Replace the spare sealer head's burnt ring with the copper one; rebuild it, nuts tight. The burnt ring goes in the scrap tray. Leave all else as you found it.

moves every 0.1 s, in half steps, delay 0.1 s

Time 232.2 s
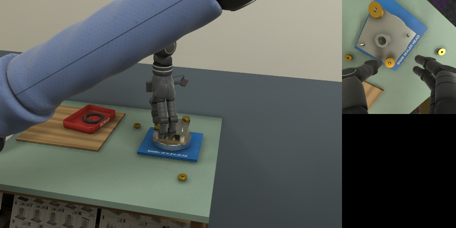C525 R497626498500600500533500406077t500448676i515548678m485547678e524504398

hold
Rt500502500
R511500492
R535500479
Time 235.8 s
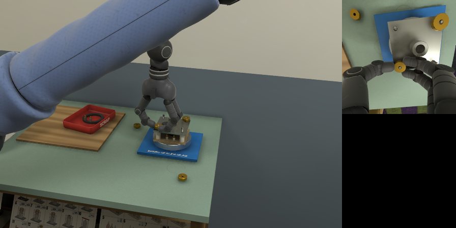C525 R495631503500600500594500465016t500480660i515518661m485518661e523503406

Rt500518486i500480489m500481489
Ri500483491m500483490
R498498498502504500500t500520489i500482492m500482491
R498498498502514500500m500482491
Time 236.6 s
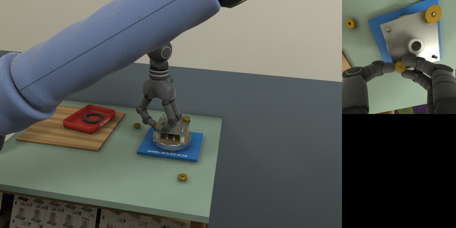C525 R495631503500600500583500444012t500481658i515515660m485516660e524504406

R500498500500586500500t500517490m500484492
R500498498500586500500t500516490i500486493
R500498500502586500500t500514492i500488494m500487493
R500498498502584500500t500512493i500489495m500488494
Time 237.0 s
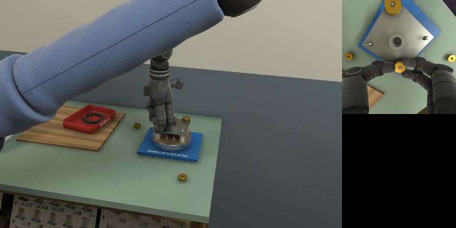C525 R495631504500600500534500406012t500481658i515515660m485516660e526508406

R500498498500576500500
R500500500500564500500i500490495
R500500500500550500500t500515491i500488494m500486493
R498498498500534500500t500516490i500487493m500484492
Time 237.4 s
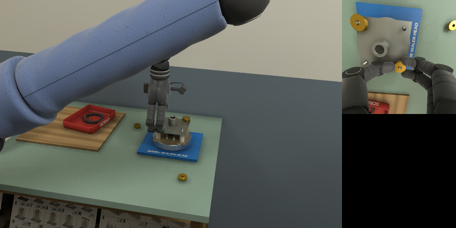C525 R495631504500600500479500402013t500480658i515515660m485516660e528511405

R498498498500518500500t500509495i500492496m500491496
Rt500501500i500499500m500499500
R498496500500496500500t500499500i500501500m500501500
R498496500500482500500t500498500i500503500m500502500
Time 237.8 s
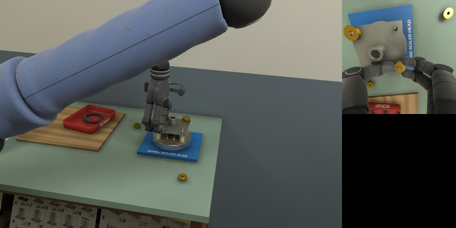C525 R495631503500600500464500407014t500479658i515515660m485517661e529512405

R498498500502460500500t500497499i500503499m500503499
R496500499502434500500t500495499i500507499m500506499
R495500497500414498500t500497500i500506499m500506499e489478504
R496500499500404498500t500499500m500503500
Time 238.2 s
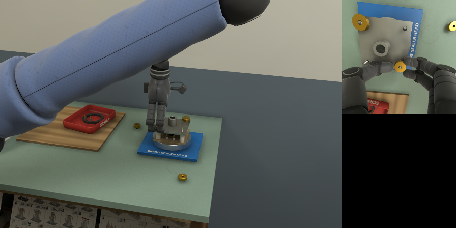C525 R495631504500600501493501400022t500476658i515520660m485521660e528511405

R498500498500402500500i500501500
R497500496500404500500
R497500496500408500500
R497500496500418500500
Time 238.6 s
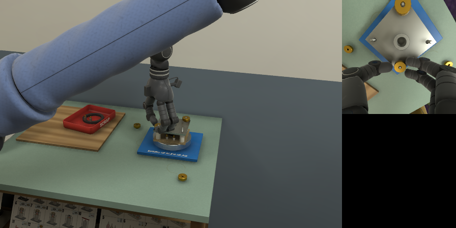C525 R495631504500600500561500421027t500474658i515524660m485524660e525506406

R497502496500434500500
R498502498502456500500
R498502498502474500500t500506500i500495500m500494500
R498500498500488500500t500505500i500496500m500496500
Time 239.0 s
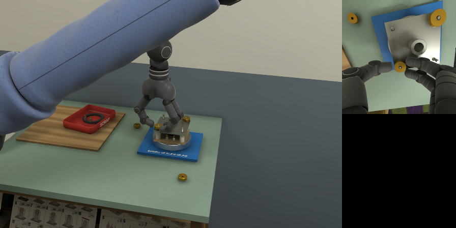C525 R494631503500600500592500460027t500475658i515524660m485524660e523503406

Rt500506498i500495499m500495498
Rt500512493i500490495m500490495
Rt500514492i500489494m500489494
Ri500489495
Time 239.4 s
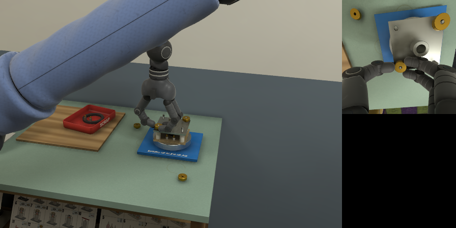C525 R494631503500600500594500465016t500481657i515519659m485519659e523503406

R500498498t500514492i500488494m500489494
Rt500516490i500487493m500487493
Rt500517490i500486493m500486493
hold
Rt500520489i500483492m500484492
R500498498500504500500
R500498498500516500500
R500498498500528500500
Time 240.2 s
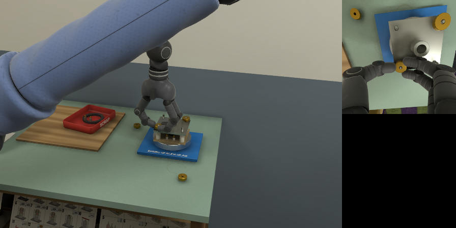C525 R494631503500600500594500465013t500482657i515517659m485517658e523503406

R500498498500540500500
R500498498500546500500
R500498498500548500500
R500498498500546500500
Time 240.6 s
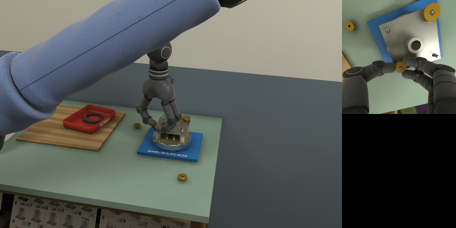C525 R494631504500600500582500442013t500482657i515517659m485518659e524504407

R500498498500534500500
R499498496502524500500
R499498496502520500500
R499498496500520500500
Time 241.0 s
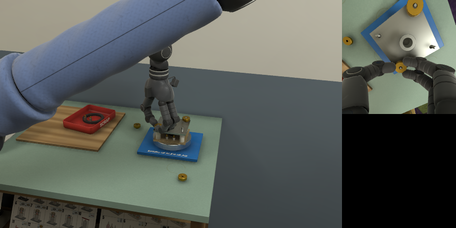C525 R495631504500600500565500424013t500482657i515517659m485518659e525506406

R499500496500518500500
R497500496500518500500
R497498495500518500500t500520487i500487492m500481491
R497498495500516500500
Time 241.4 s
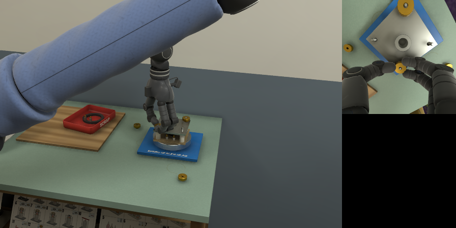C525 R495631504500600500555500417012t500482658i515515659m485519659e526507406

R495498495500516500500
R495498497500518500500
R495498497502518500500
R495498495502520500500
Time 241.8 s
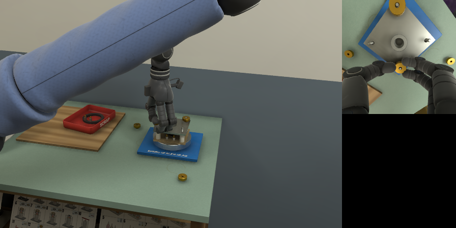C525 R495631504500600500545500411012t500482657i515515658m485518659e526507406

R497498495500532500500
R497498496500542500500
R497498496502548498500
R497498496502548498500i500488494m500483492
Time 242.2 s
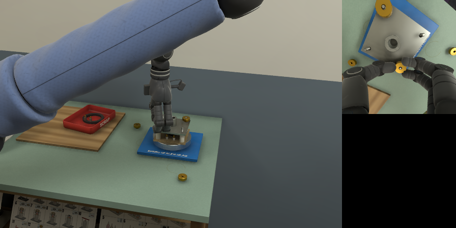C525 R495631504500600500525500403011t500482657i515514658m485517659e527509406

R497498496500548500500
R497498496500546500500
R497500496500536500500
R498500498500494500500t500519488i500489494m500483491
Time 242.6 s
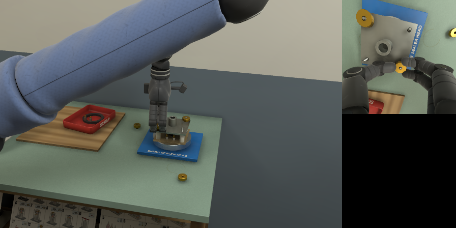C525 R495631504500600500492500400011t500482657i515514658m485518660e528510406

hold
hold
hold
hold
Rt500514492i500492496m500487494
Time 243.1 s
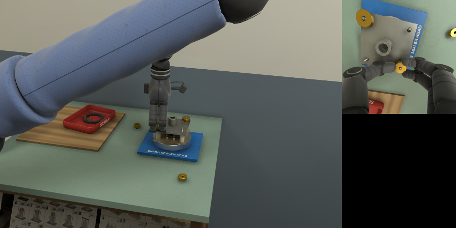C525 R495631504500600500495500400011t500482657i515514658m485518660e528510406

Rt500505497i500497499m500495498
Rt500499500i500501500m500501500
Rt500498500i500502500m500502500
Rt500497500i500503500m500503500
Rt500496500i500504500m500504500
Rt500495500i500506500m500504500
Ri500507501
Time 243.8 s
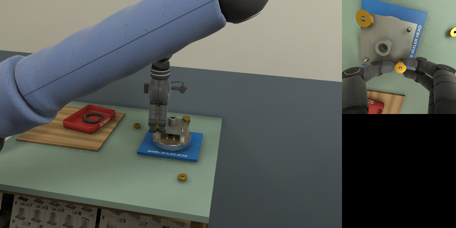C525 R495631504500600500494500400019t500478658i515518659m485521660e528510406

Rt500498501i500505501m500501500
Rt500500501i500502501
R500498498
R500486498i500499500
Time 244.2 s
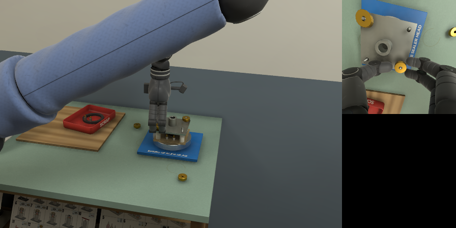C525 R495631504500600500494500400027t500475659i515524660m485524660e528510406

R498472498
R498460498
R499458494t500498500i500501500m500501500
R505470485500498500500
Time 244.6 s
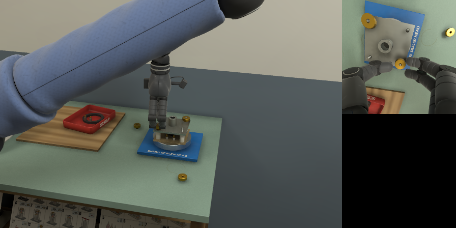C525 R495626504500600500494500400026t500475659i515524660m485524660e526508404

R512486469t500499500
R522496445500496500500
R529504421498496500500
R536516405498496500500
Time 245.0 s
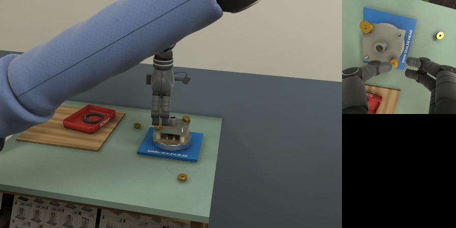C525 R498622497500600500496500400029t500473659i515525660m485525660e524504395

R541532398498496498500
R539554398498494498500
R536570405
R531572422498496500500
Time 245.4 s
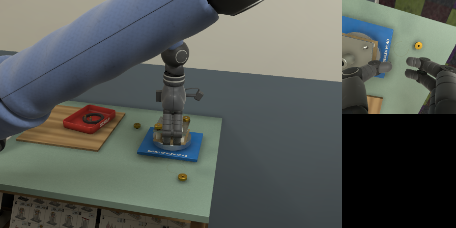C525 R507629476500600499500499400029t500474659i515525660m485525660e521503376

R523564440
R513544463
R504526481
R501512494
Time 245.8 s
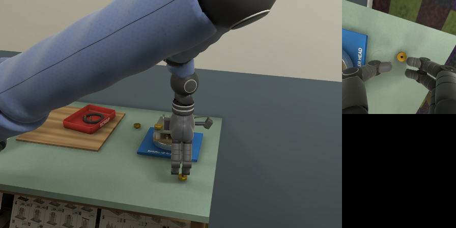C525 R512642463499600498502498400029t500474659i515525660m485525660e520505368

hold
R498500500500500498500
hold
R500502500
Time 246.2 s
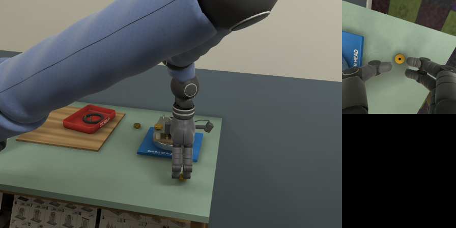C525 R513644462500600498502498400029t500474659i515525660m485525660e520506368

R504510499
R508520498498498500500
R508530500
R506534501t500505500i500496500m500496500
